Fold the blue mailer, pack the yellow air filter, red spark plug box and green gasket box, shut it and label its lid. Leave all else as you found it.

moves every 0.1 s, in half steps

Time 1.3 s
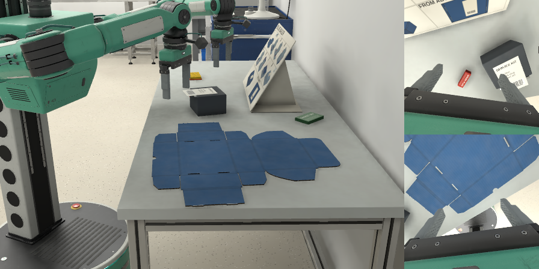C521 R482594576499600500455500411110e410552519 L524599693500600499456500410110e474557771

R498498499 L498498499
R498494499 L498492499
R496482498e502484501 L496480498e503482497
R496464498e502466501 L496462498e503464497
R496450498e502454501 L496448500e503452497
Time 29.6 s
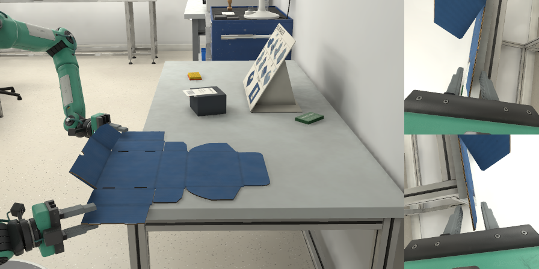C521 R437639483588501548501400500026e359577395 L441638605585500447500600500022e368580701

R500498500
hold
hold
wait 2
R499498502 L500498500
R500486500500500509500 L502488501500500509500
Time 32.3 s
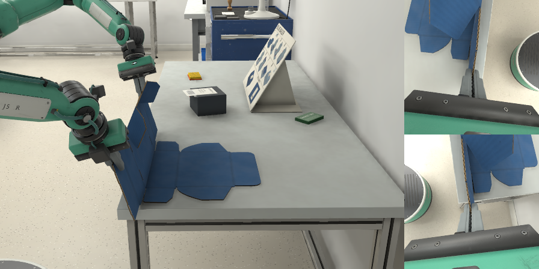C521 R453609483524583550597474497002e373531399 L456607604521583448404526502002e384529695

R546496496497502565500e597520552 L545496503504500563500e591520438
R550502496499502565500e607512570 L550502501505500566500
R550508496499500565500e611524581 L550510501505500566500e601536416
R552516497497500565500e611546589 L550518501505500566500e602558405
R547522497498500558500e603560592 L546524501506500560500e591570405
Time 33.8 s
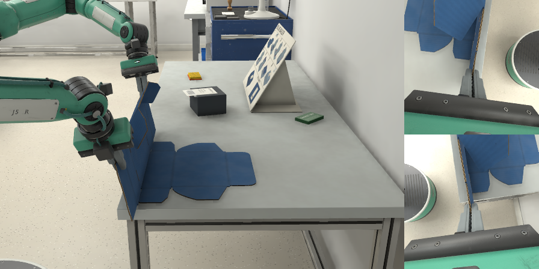C521 R452609483523584549597475497002e375540398 L456607604521584450403526503002e385538696

R458524496499500443500 L458526505497500444500e424526547
R464528497500500447500 L463530505497500448500e432540539
R469528497500500452500 L467530505497500453500e439556534
R470528498499500458500e447552481 L472530505497502457500e448564527
R475528497500500461500e469538491 L476530505498502462500e454562519
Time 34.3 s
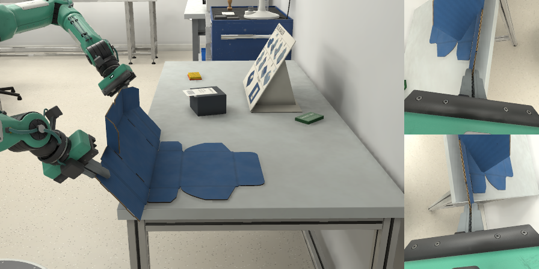C521 R444615484558566548576435498002e357549391 L448613604555566449424565502002e369549705

R479528497500500465500 L480530504499500464500
R482526496501498470500 L485528504497500468500
R484528497501498470500e463560494 L487528505498500471500e483524503
R485528495501500470500 L487528505498500471500e477540503
R485532495501500468500 L488530503499500469500
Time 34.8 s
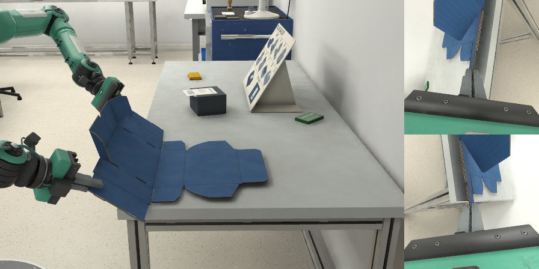C521 R441622484574548548555417499002e349559389 L444620604571547448445584501002e362560707

R486532496500500465500 L489534506500500467500
R488532497500500467500 L490532507498500466500
R491532496499500469500 L492532507500500467500
R494538495501500463500 L491538505499498462500
R494542495501502459500 L493544506497498457500
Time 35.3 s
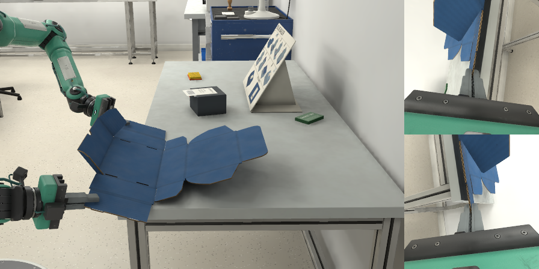C521 R439629484584526548530405500002e346571390 L442628604581526447471596502002e358573706

R491544496500502456500 L493546506497498457500
R494542495498502460500 L495542506498498460500e512556479
R495534496499502469500 L495534506499498469500e515542481
R495518496499502482500 L496518505
R495506496501502494500
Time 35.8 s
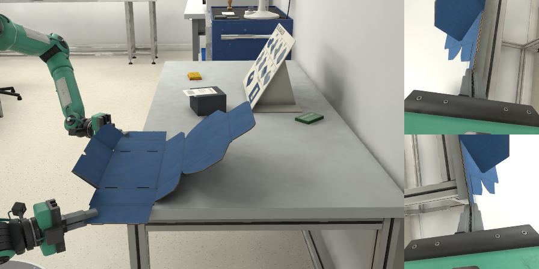C521 R437639484588501548501400500002e349584395 L441638604585500447500600500002e360585702

hold
hold
hold
R499498497500502500540 L498498504499498497540
R498496499500502500540 L499496502499498497540
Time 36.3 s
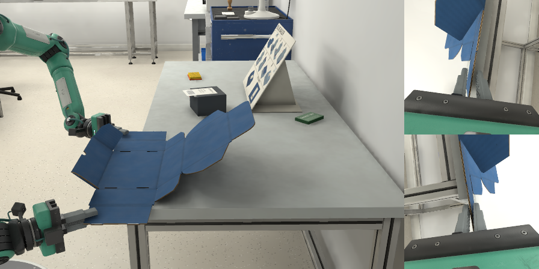C521 R437639484588501548501400500019e349584395 L441638604585500447500600500028e360585702

R497496503501500498540 L499496497500498500540
R493496501501500498540 L496496498499500502540
R473500486500500500536 L476498515500500500525
R455498469500500504500 L454498534499500502500
R459484464502500521500 L459484538499500522500
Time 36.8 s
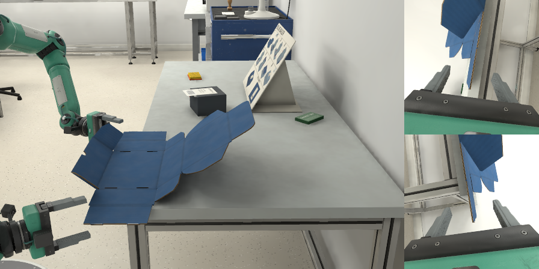C521 R433639481588501548502400500082e346581393 L437638607585501447499600500082e357583704

R480468471504500539500 L480468530499502541500
R502460481505498548500 L503460519498502548500
R516460490503498547500 L516462509498502548500
R520464496503498543500 L519464502498502543500
R513472499503498532500 L513470499499502532500
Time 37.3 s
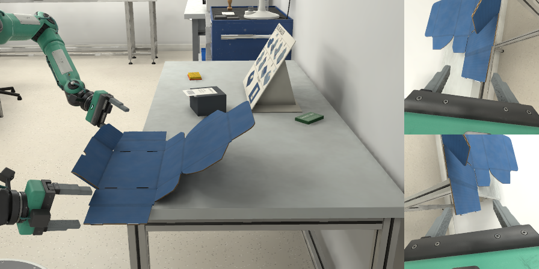C521 R433629476580535549542409497082e338564388 L437628612577534446458591499082e350566709

R508480497503498523500 L508480501500502524500
R506482496502498521500 L507484503500502520500
R508482497502498521500 L507484503500500520500
R507484499502500521500 L505484502500500520500
R507484499503500519500 L506484501500500520500
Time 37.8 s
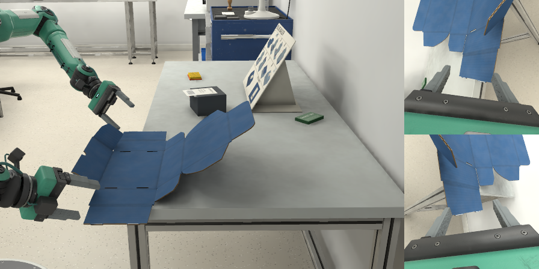C521 R436625476572548551558419495082e338559388 L439624613569548445443582499082e350560710

R507484499503500519500 L508486501500500520500
R507486499502498521500 L509486500499502522500
R509486500502498521500 L509486500499502522500
R509486500502500521500 L509486500499500522500e525476498
R508486501501500522500 L507488499499500522500
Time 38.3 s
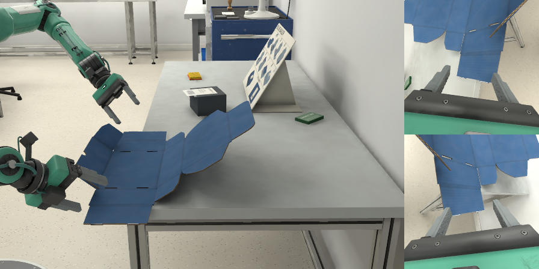C521 R438621475562559552571430494082e341555388 L442620613559559445428570498082e354555710

R509486500501498522500 L509484500499502522500
R513486501502498525500 L512486497500502524500
R523484504502498534500 L522484495500502535500
R530484507503498543500 L528484491498502543500
R541488512504498550500e589486521 L539486487498502549500
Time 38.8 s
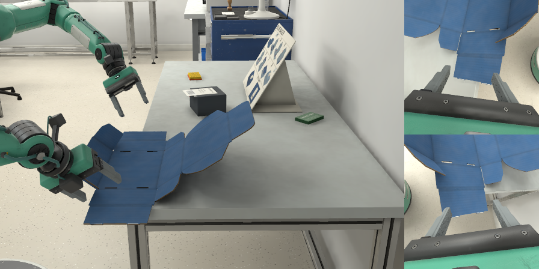C521 R444618476541574554589455494082e351554389 L448617611538573443411546499082e364549707

R552494517505498557500 L548492480498502558500
R563500522505498562500 L560496474497502565500
R569508527506498564500e640498563 L567504469497502565500
R572508530506498564500 L570506466497502565500
R572506530504498563500 L570506466499502565500
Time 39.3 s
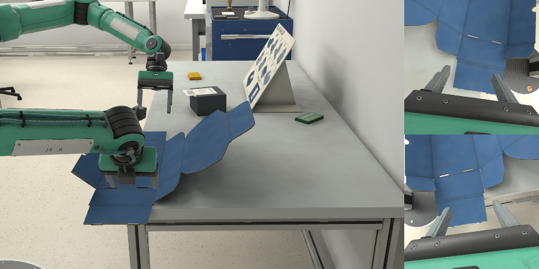C521 R462619482494580559599511495082e383552403 L466617604491581441401490501082e394546691

R570510529504498563500 L570508466498502563500
R571516532504498559500 L570514466498502558500
R560526532504498546500e603536621 L559520465497502545500
R540534529501500522500 L538530469501500522500e556554414
R520530520 L518528480e525540454
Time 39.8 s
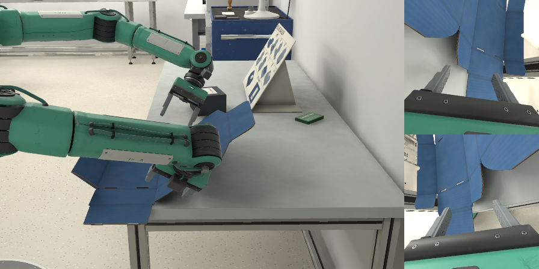C521 R478625490464570562588548498082e411560430 L481623595460570441412453503082e419557663

L503514493500498500500
hold
R499500497
R500500500500500500500 L497502501501500498500
L497500501
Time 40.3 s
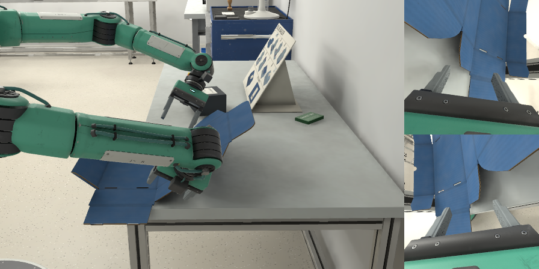C521 R478627491464570561588547498082e412561431 L481624595461570441412453502082e419559661

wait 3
R496498498 L497498501
hold
hold
R497496501
hold
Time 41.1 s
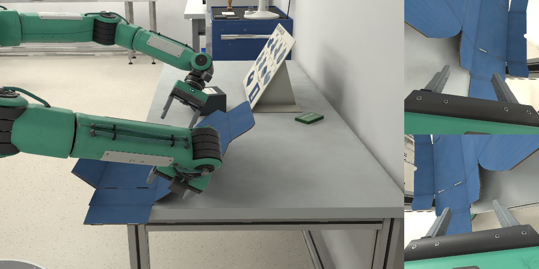C521 R478626491464570561588547498082e412561431 L481624595461570441412453502082e419559661

R497498503 L496498498
R489504519 L490506482
R483512538 L482516466
R479514546 L479520458
R481514542500502500500 L480518461
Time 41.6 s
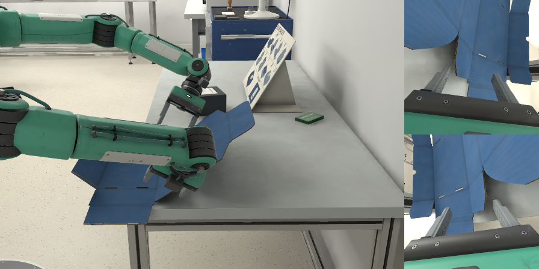C521 R475629498464570561588547498082e412562431 L478628588461570441412453502082e419561661

R486508527 L487510475e512504483
R493502510e507500510 Le510500487
hold
hold
hold
L498498499
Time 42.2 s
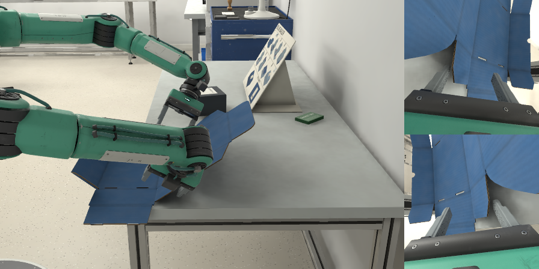C521 R474630500465570562588547497082e412562432 L477629586461570441412453502082e420561660

R498498499500500500460 L498496499500500500460
R500494500500500500460 L500494500500502500460
R500492500500500500460 L500492500500500500460
R500492500500500500460 L500492500500500500460
R500492500500500500460 L500492500500500500460
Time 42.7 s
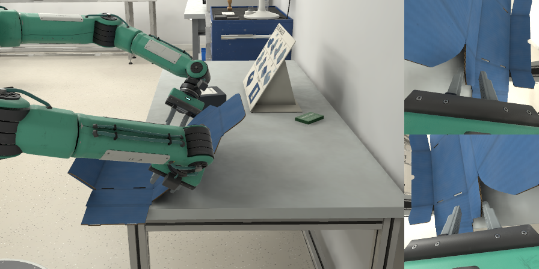C521 R475629500464570562588547497042e412562432 L478628586461570441412453503020e420561660

R502490501500500500460 L503492499
R497490501500500491469 L498492499500498491500
R488490501498504475500 L488494501501496474500
R479488502497506459500 L479492502502492457500
R473486501497508448500e442470428 L475494502501490448500e451466579
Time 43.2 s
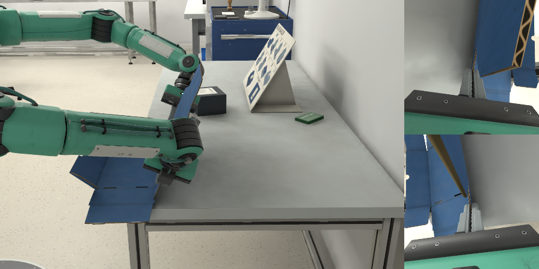C521 R473627500477576561594534494003e407559424 L476625586473576441406467501002e416557667

R473490501497508444500 L474498504500488445500
R473496501497508444500 L474502504500490445500
R475502502499508445500 L474506504498490446500
R476506500499508445500e446486454 L474510504498490446500
R476506500501508450500 L474514504496490450500e461482537
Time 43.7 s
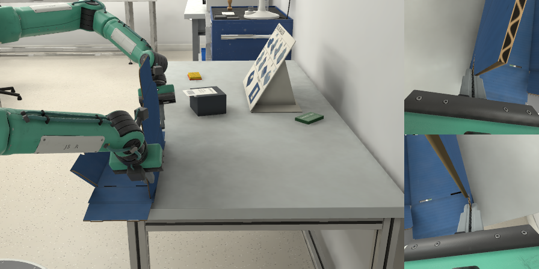C521 R466626501521578560598484486002e391553408 L470624586517578440402516493002e402550684

R478506501499506458500 L477514503497492459500
R487502501500506480500 L486512502497492481500
R500500500501506513500 L499510502498492514500
R511494500501512538500 L504506500497486540500e522498479
R507494503504524546500 L503504499498472549500
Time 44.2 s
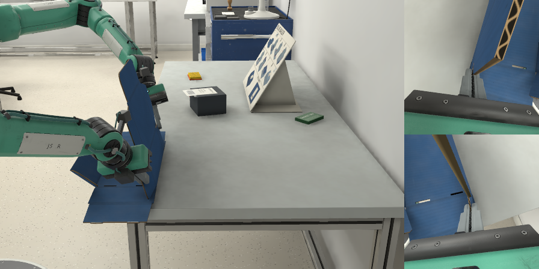C521 R464626501532574559595475481002e389551406 L468624586528574439404527489003e400547686

R500494504504534544500 L497504497499460546500
R495492506502540540500 L494502495501456542500
R496488509498542539500 L493500492503454541500
R498488510495544540500e533464530 L495496491508456541500e531456461
R501490512495544540500e536462536 L496496489512458541500
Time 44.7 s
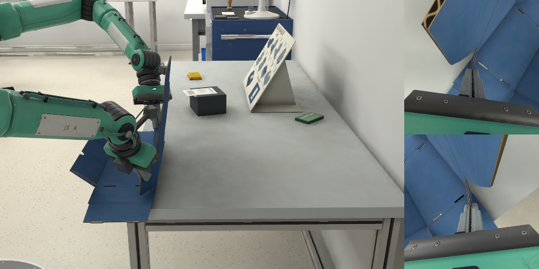C521 R465625502521583552586510450002e395545411 L468623585518582446411489455002e405540680

R503488512491544540500 L499494488515458540500
R502486514487544538500 L499494487519458537500
R501486518485544533500 L498492484523456532500e535472446
R497488521482546525500 L494492480524454524500e534474443
R494488524478550514500 L490494478527452514500e532476444
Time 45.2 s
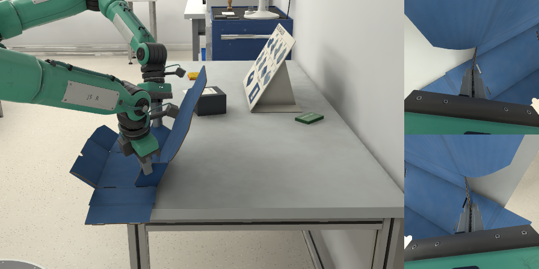C521 R465622506510594533548525416002e404533423 L468620581508594465448474419002e413530667

R491490525478548505500e532464552 L488496477526454505500e528468442
R491492525482542501500e527482543 L488496479524460500500e526482448
R498496514492524503500e517500525 L493498486515478500500e516506474
R504498502507494508500 L502502501498508505500
R510498492521472512500 L509506513482532510500
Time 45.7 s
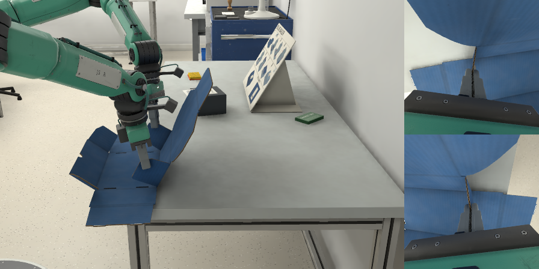C521 R465621509512598517524514404002e409528431 L467619577510598481471484406002e417528660

R514498484529460513500 L514506517476542514500
R516500483531458514500 L514506517474544515500
R521504483532460517500 L517508516473542516500
R520504485530464516500 L518508514475538517500
R516502490527470514500 L514508513478532514500
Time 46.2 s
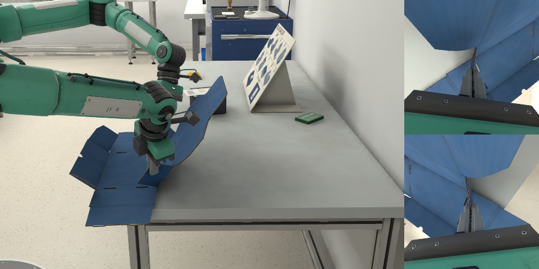C521 R469623505487590541552541425002e408545425 L473621582486590459445458428002e416545667

R510500493520480509500e510534511 L507506508482524510500
R503498497
R500496500504498500500
hold
hold
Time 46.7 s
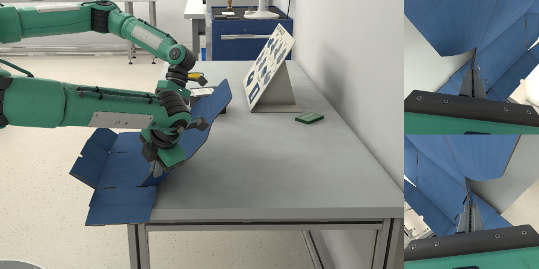C521 R471623504479586546557549434002e409549426 L474621583478586453440450437002e417550666

R499498502503502499534 L496500498502504501534
hold
hold
hold
R497488488496500498500 L499488513503500497500
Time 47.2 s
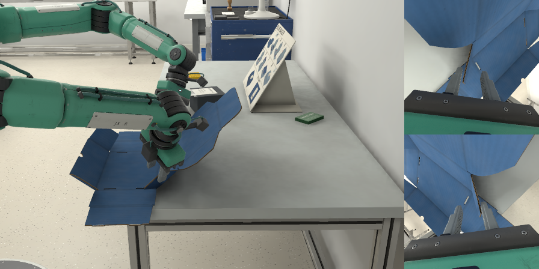C521 R471623504480586548557550434036e409549426 L474622583477586454439450438036e417550665

R498466466490502498500 L500466533509498495500
R493454453478504490500 L496454549521498488500e486448518
R479462453459504479500e483428488 L482462549539496476500e480424515
R468476459443506470500 L471476544552494467500e486414502
R465484465439506464500 L468486538557494460500
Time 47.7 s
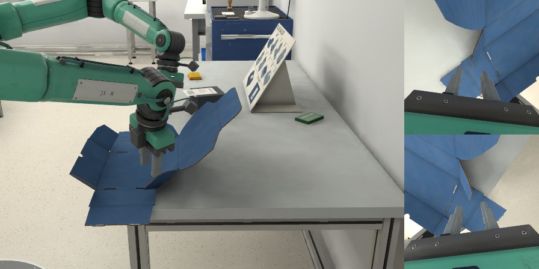C521 R468616495490595528559528424036e404534422 L472614592489596473436472428036e413535670

R466492469441504460500 L467492534555496457500
R465496471446500460500e499452517 L466496531551498455500
R463496470449498457500e501478512 L464496532547502453500e500468485
R463496470453494453500e503500503 L464496532544506452500e502502496
R464496473458488452500e503518497 L465496530538510449500e505520504
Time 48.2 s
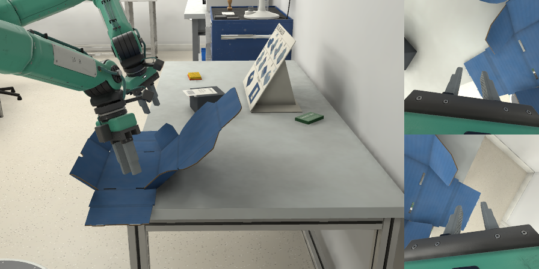C521 R458614485531592476555462426036e403523424 L462613602533592521440538430036e411523667

R463496475462484452500e503540488 L466498531535516448500e506530507
R463498475466482449500e500558480 L465498528530520448500e504556520
R463502475470478449500e496568474 L464502527526524448500e497574531
R462506476474472451500e485580465 L464504526522528451500e486586540
R462508478476468452500e468594450 L463508525520532452500e474596548
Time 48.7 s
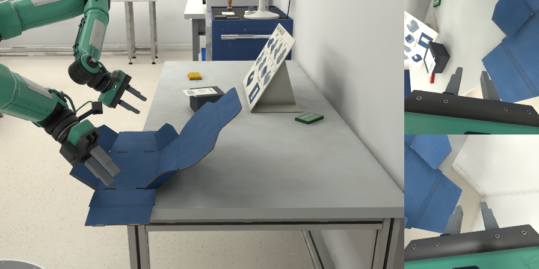C521 R449614479571559463540422453036e401538418 L453613609574560530456578454036e410537674

R461512480478464455500e446604439 L462512522517536453500e457604562
R460518482482460457500e463564461 L462516520516540455500e432602573
R459522484483454460500e398584425 L463520519514544458500e410590578
R464522488486450463500e357592409 L463524519511548461500e385574584
R461522480487450466500e344566419 L463524514510550463500e373556583
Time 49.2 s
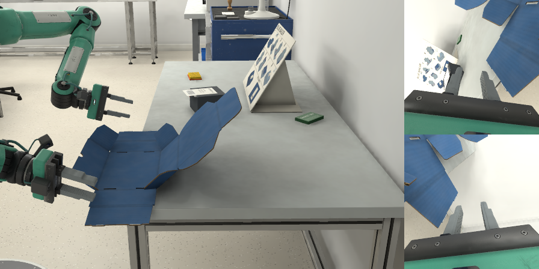C521 R439619475597524489521405477036e379561401 L444618614597523503478595477036e391561693

R462522487489444466500e360528441 L463524514511554466500e366532574
R463530490486442472500e367512454 L465530515513558471500e369516562
R467532490486440476500e388500467 L467532514513560475500e379504549
R471536491487438481500e418492478 L471538511512562479500e406498532
R477546492487436485500e452492489 L477546507514562484500e449494516
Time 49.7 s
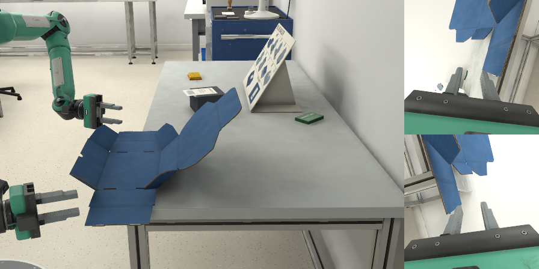C521 R430626473593501538504400492036e349564390 L434625616590500455496600492036e360565707

R485556495487444490500 L485558504514556489500e485502504
R494566499489460495500 L494566499510540493500e511520494
R500554504493478497500 L497556497506522496500
R498528504496490498500 L499528497
L497506501
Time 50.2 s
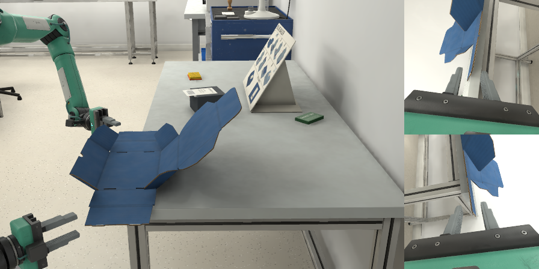C521 R428639473576500565500400500036e352567391 L433638616572499431500600499036e361568706

R498498499
hold
R509500504 L505500494
R522498514 L516500479
R536498523500498500500 L525498465500498500500
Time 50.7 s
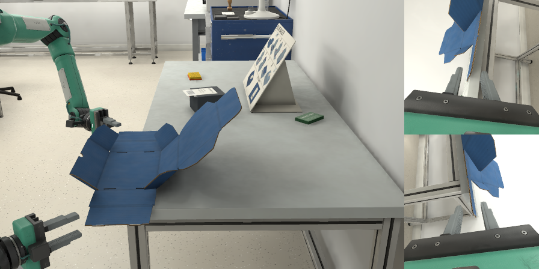C521 R430639475576500565500400500036e353567391 L434638614572500431500600500036e363569706

R546498529500496500500 L530498459500496500500
R545498531 L528498458
R535498525500498500500 L523500464500498500500
R521498516 L514498478
L505498489500498500500
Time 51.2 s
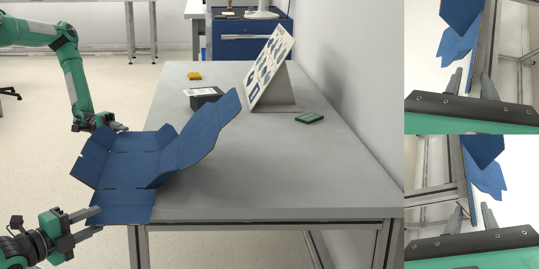C521 R440639481574500567500400500036e361571394 L440638605574499432500600499036e370574702

R502498501
R498498499
hold
R499498502500500500464 L499498502500500500464
hold
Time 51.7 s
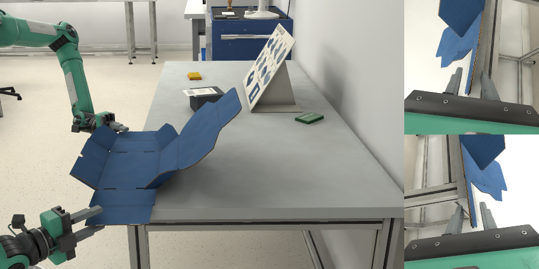C521 R441639481575500567500400500021e362571394 L441638605574500433500600499030e370574702

L500498500
hold
L498498499
hold
L498498499
hold
R499488502492500499500 L501488498509500500500
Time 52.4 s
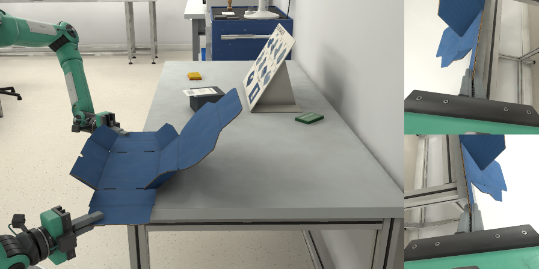C521 R441639481575500567501400500002e362571394 L441638605574500433500600500002e370574702

R500468504477500498500 L500468496524500500500
R499448508463500499500 L499448493538500499500
R499438513454500499500 L499438487547498499500e474452519
R499440517452500498500 L499440482548500500500e488452512
R499450522459500499500e484470493 L499450478541500501500e507458503
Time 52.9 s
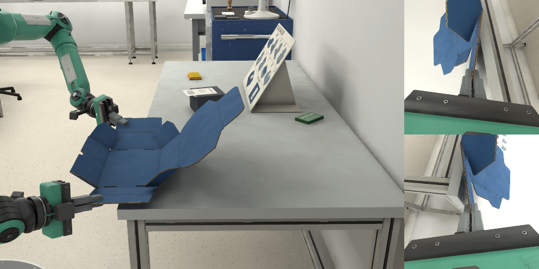C521 R441627483575522563501405532002e352562390 L441626603574522437500595532002e364564706

R498460523465500500500e505470498 L498460475535500500500e521464496
R499462526468500499500e522464501 L498464475533500500500
R498462530466500498500 L499464473535502500500
R498460534463498499500 L499464469537502501500
R499462537461498500500e560446518 L497464463539502500500e567458473
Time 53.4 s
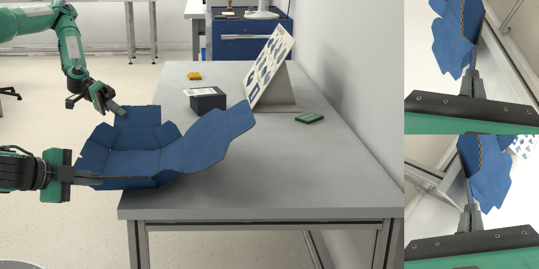C521 R441618489575541552501420561002e357551391 L441617597575540447500579561002e372553704

R497462545453498501500e580448532 L498464455546502501500e582460458
R496464553447500500500e602448546 L498464446552502501500e607460438
R497468560445500500500e623448564 L497468439555502500500e630442411
R499476561445498500500e630458582 L496474437555502500500
R499480565445498500500e637458601 L496480435555502500500
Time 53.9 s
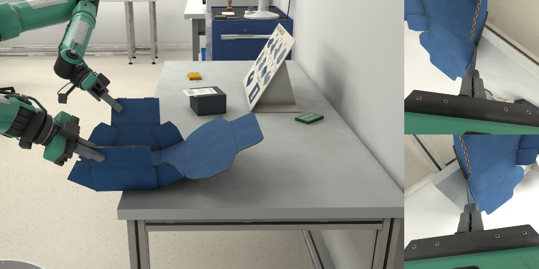C521 R441610502574561528501457590002e384538404 L441609584575560471499544590002e400540685

R496486566445498500500e636454622 L495486434555504500500
R496492557454498499500e612454623 L495490443546504501500
R499496541470498499500 L498494460530502501500
R515498505500500500500 L513496495498502499500
R534498469531500499500 L533498530468502499500
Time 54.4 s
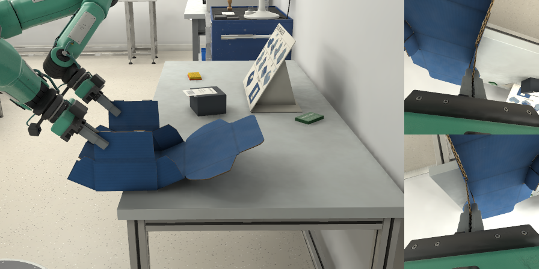C521 R442608513574567508501487599002e406529426 L442607573574567491499514599002e418528659

R547504444553500500500 L547504556448502499500
R554510434560500498500 L555510564441500500500
R559520432562500499500 L558520566437500498500
R557526436562500499500 L557528563439500499500
R545528448551500499500 L546528554448500499500
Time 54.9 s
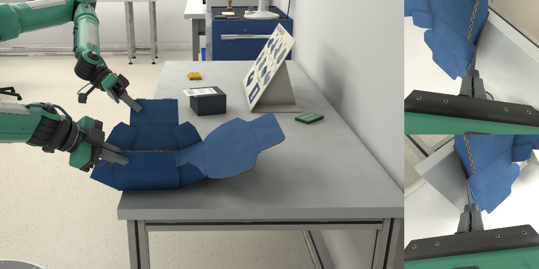C521 R456612497574554540500440580002e376547399 L457611589574553459500560580002e391547693

R532524462538500499500 L533522539461498500500
R517512481522500499500 L515512520478498499500
L506504507
hold
R497498501
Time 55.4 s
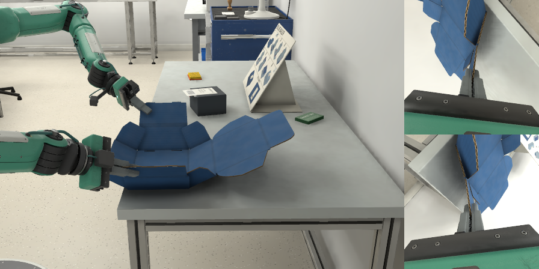C521 R461615491574545549501426568002e370554395 L461615595574545450500574568002e382555699

R497498501500500500534 L498498499500500500540
L498498499500500500540
L498498499498500499540
L498498499498500499540
L497498501500500500540
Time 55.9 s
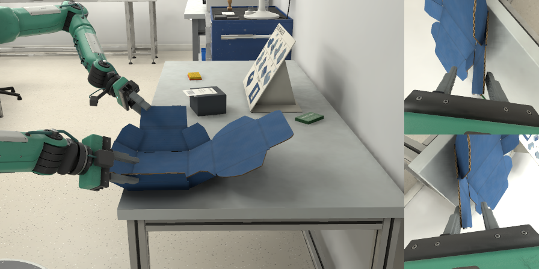C521 R461615491574546549501426568036e370554395 L461615594574545450500574567066e382555699

L497498501500500500524
L498498499
hold
R496496498 L495494502
R479488488 L475480517502498501500
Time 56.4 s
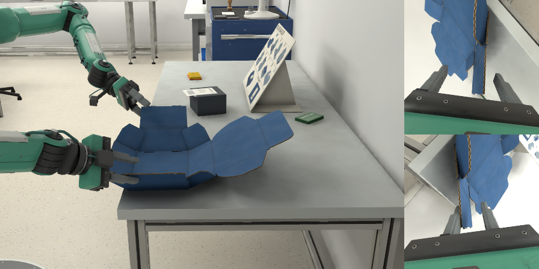C521 R461615491574546549501426568036e369554395 L461614594574545450500574567090e382555699

R459478479502502501500 L456464529500490504500
R437472489505514509500 L467444520501468513500
R424474508510526518500 L490438502501448522500e557446466
R428488533513536519500 L520442485501438531500e605434431
R437502553515540520500 L537454475501434536500
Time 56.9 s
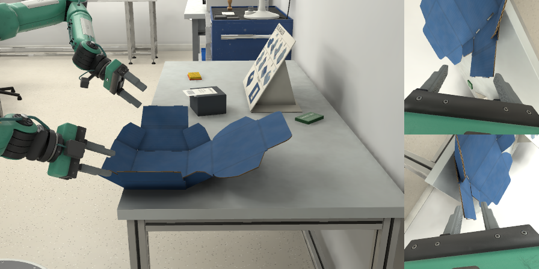C521 R446610492577550539518423561036e362553393 L457601597579556475468572562090e387544696

R444510567519542517500e598526544 L549468469500436539500
R449512574520544513500 L554480467496440542500
R458518578522544510500 L555496466495444546500
R468526580523544508500 L554510467490450551500
R479532581524544504500 L556518468486456555500
